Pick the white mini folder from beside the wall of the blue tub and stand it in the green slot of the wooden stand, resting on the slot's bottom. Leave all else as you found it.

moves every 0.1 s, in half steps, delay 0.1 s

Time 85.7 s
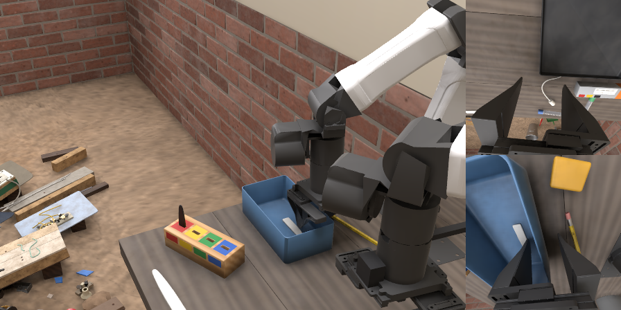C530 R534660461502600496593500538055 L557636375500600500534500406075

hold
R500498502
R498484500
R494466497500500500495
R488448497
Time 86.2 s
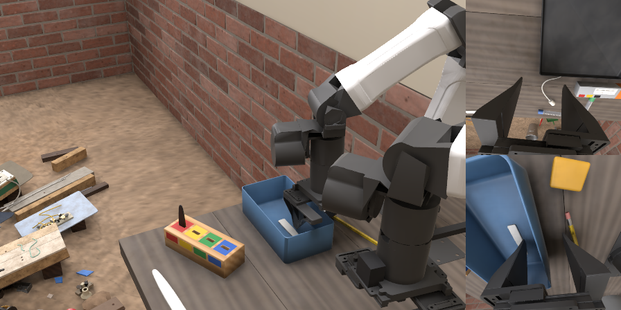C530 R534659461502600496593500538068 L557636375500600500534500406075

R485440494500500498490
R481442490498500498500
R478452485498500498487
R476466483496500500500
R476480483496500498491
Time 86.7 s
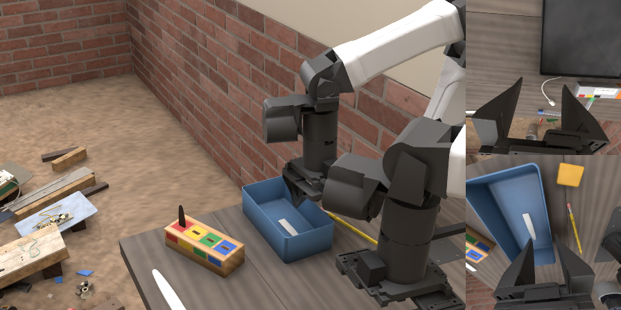C530 R530647459503600495593499538040 L557636375500600500534500406075

R480490485496500498500
R483496488496500498495
R487498490496500500500
R491500493
R495500495
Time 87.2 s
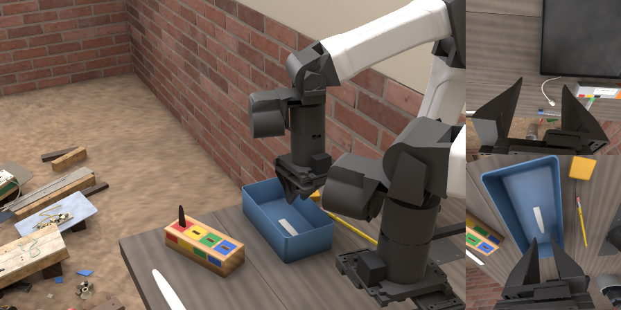C530 R525644456504600492592499538026 L557636375500600500534500406075

R497500496
hold
R500500498498502500500
hold
hold
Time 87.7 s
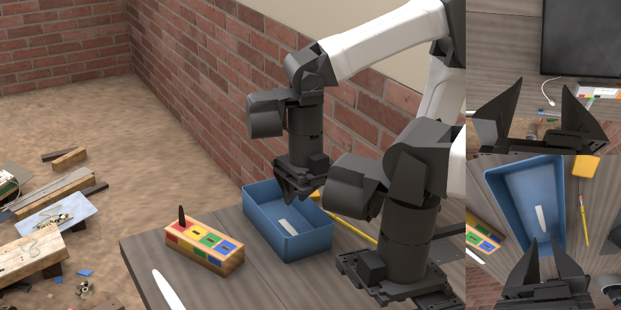C530 R525644455504600492593499538026 L557636375500600500534500406075

R500526498500498498500
R500552496
R502570496498498500500
R500570496
R500560498
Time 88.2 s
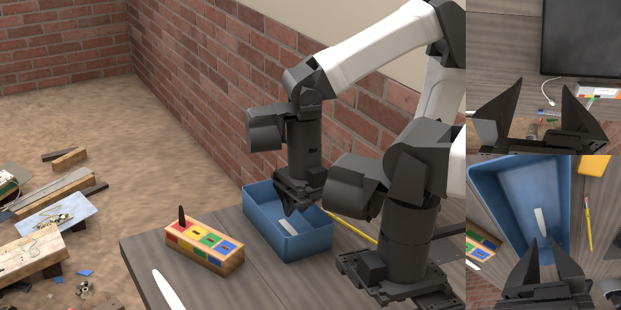C530 R525652454505599491592499539026 L557636375500600500534500406075

R500546500
R500526500
hold
R500504498
hold
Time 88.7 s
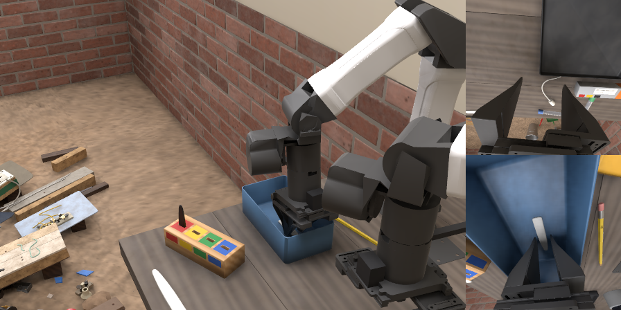C530 R525661454504599491592499539026 L557636375500600500534500406075

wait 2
R500504498500500500497
hold
R500504500500500500497
hold
R500504498498500498497
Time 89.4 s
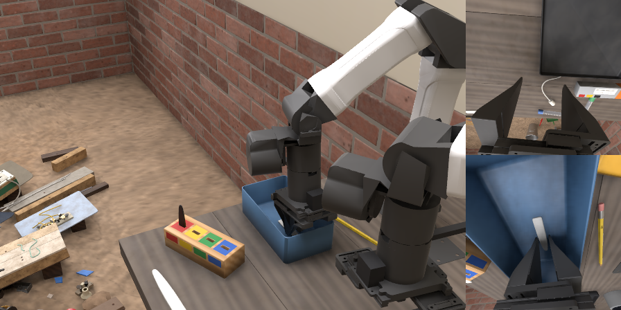C530 R525661455504600491592499539020 L557636375500600500534500406075

hold
R500502498500498500497
hold
R500504498498500500497
hold
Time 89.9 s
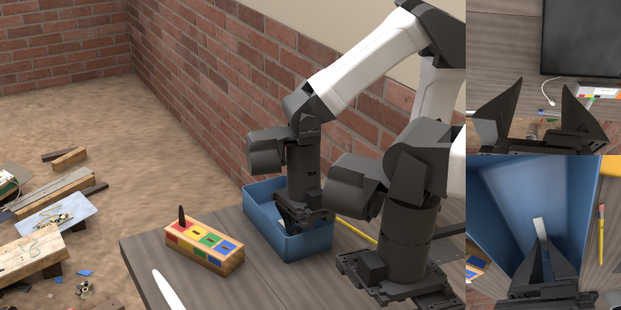C530 R525661455504600491592499539014 L557636375500600500534500406075

hold
hold
R500472496492516501496
R499442496485534504509
R491428493481550508500
R487434492479558509500
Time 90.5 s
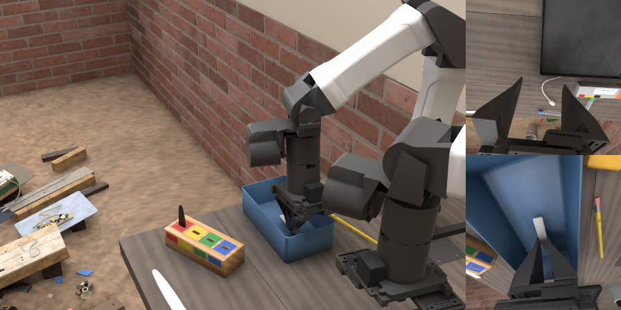C530 R525656454502599487596502529014 L557636375500600500534500406075

R483442490476564511500
R481448490474568511500
R477452489472570511500
R469456488472570513500
R456468484474570513500
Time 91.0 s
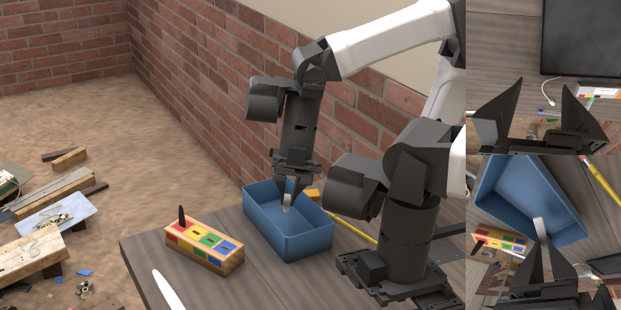C530 R520642452482594472597511476014 L557636375500600500534500406075

R442478479474572513500
R431486475472572513500
R425492473472572513500
R427500473474568511500
R436506476478560511500
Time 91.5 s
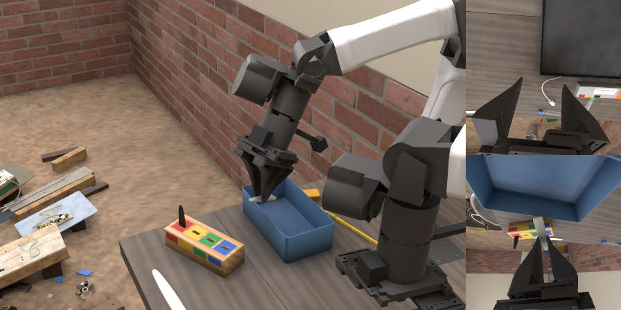C530 R507638447455585471566509425014 L557636375500600500534500406075

R460522485485544508500
R482536496489528505500
R502542502
R513538506498506502500
R521522511500502502500
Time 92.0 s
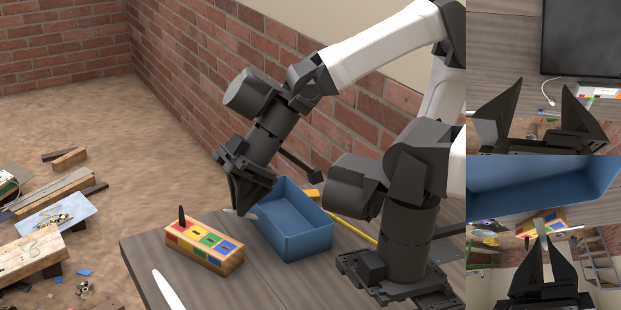C530 R499643444442579478538501407014 L557636375500600500534500406075

R525508513500502504500
R525492513497500506500
R525486511497500506500
R525488511497500508500
R527494513497500508500
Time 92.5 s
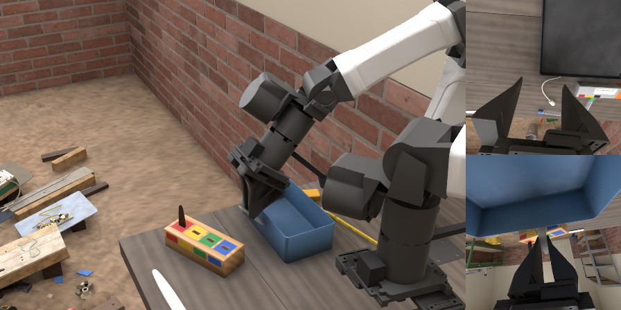C530 R504645447440576477537501407014 L557636375500600500534500406075

R527496513497500506500
R521492509497498506500
R512478503
R498464498500496502500
R479458489500488500500
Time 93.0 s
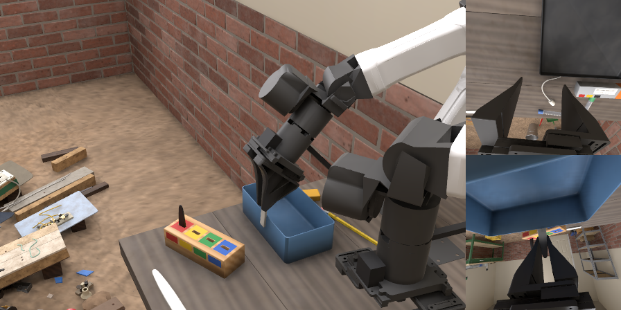C530 R509642449436573476537501407014 L557636375500600500534500406075

R458460481500478500500
R437472470498462500500
R424486462498452500500
R426498463498452500500
R437506470498460500500
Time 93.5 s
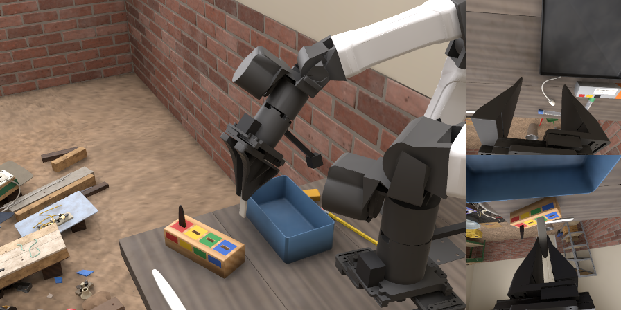C530 R500635445441573464553501415014 L557636375500600500534500406075

R453508476498470500500
R466510482498476500500
R475508489500484500500
R483506492500488500500
R489504495500492500500
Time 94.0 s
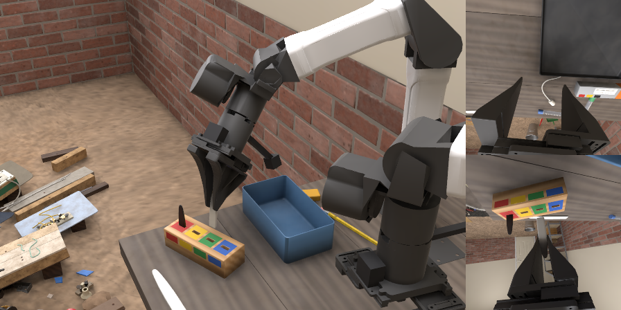C530 R487636439454572448574500433014 L557636375500600500534500406075

R495502495
hold
hold
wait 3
R501506492505500493504
R499514488510502487500
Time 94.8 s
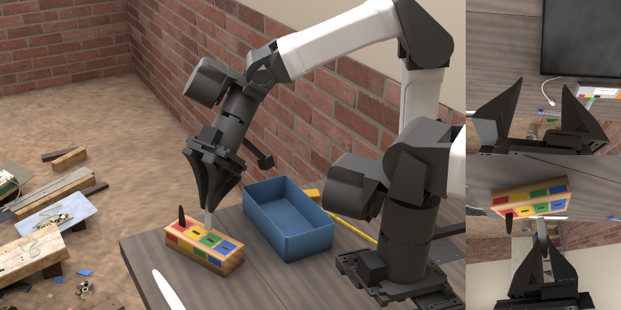C530 R486637439456572447576500436014 L557636375500600500534500406075

R501518492510504487500
R500516496
R500512498
hold
hold
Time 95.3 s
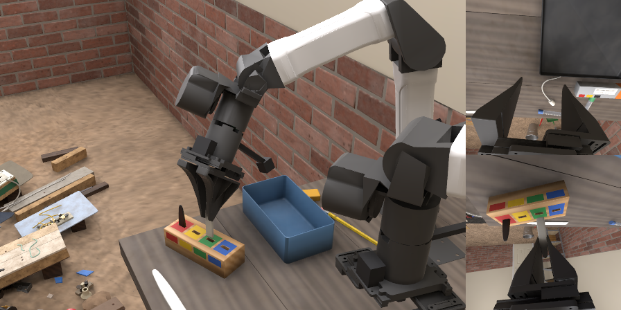C530 R486640437460578451575498434013 L557636375500600500534500406075

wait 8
R500506502502504498500
R500510502504506497500
R500512502
R498512502
R500514500
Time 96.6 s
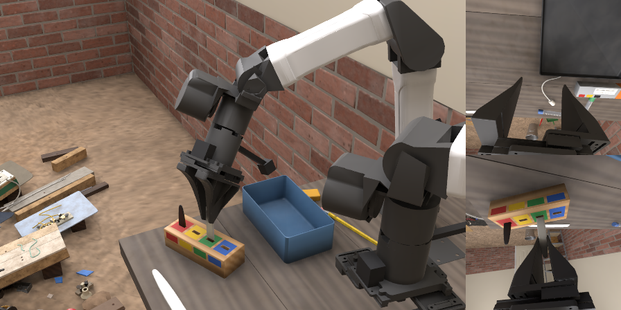C530 R486642437460579454574498433013 L557636375500600500534500406075

R500516500
R500522500
R500526500
R500528500
R500528500
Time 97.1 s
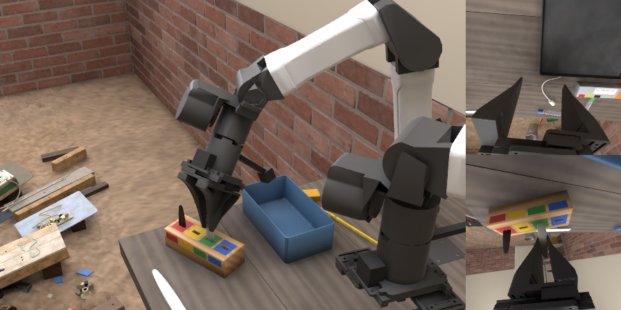C530 R486646437460579454574498433013 L557636375500600500534500406075

R500524500
R500520500
hold
hold
hold
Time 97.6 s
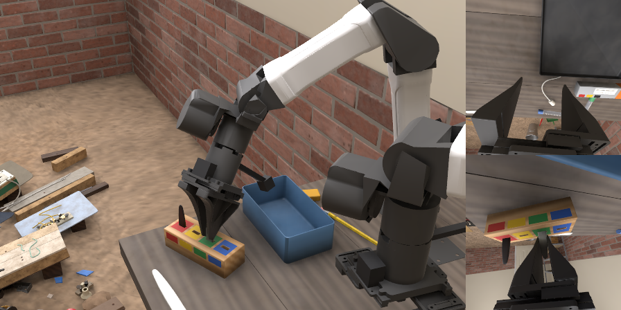C530 R486650437459579454574499433013 L557636375500600500534500406075

R502504500500500500510
R500496500
R500478498
R500458500
R500446500
R504442502500500500540
R512440514500500500540
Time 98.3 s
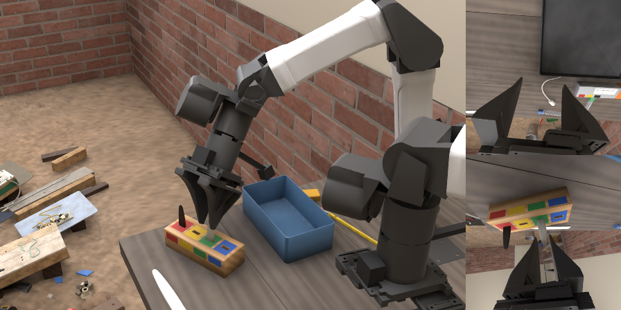C530 R486642437459579454574499433034 L557636375500600500534500406075

R523440523500500500530
R532438532
R536442537
R527460526
hold
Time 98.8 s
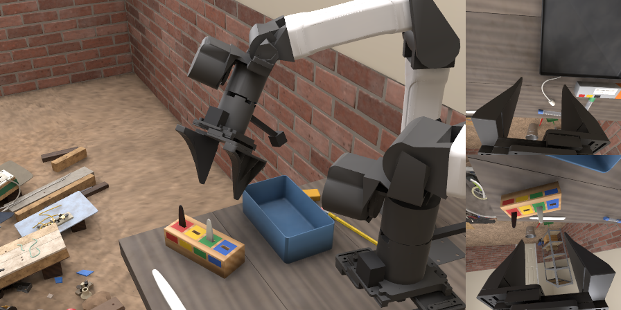C530 R492628444459579454574499432075 L557636375500600500534500406075

hold
hold
hold
hold
hold
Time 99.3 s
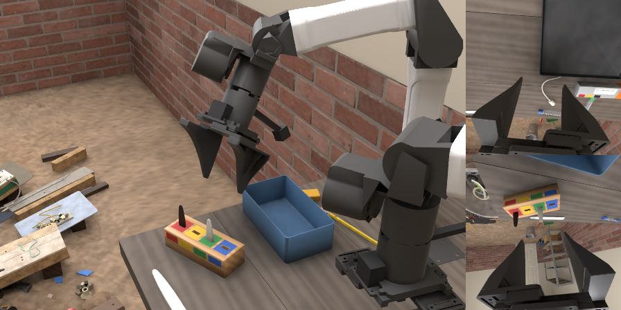C530 R492627444459579454574499432075 L557636375500600500534500406075

hold
hold
hold
hold
hold
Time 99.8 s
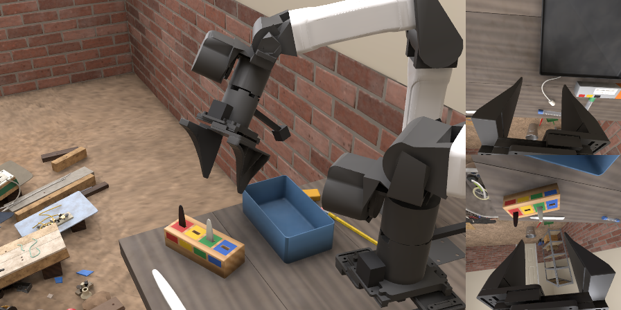C530 R492627444459579454574499432075 L557636375500600500534500406075

done
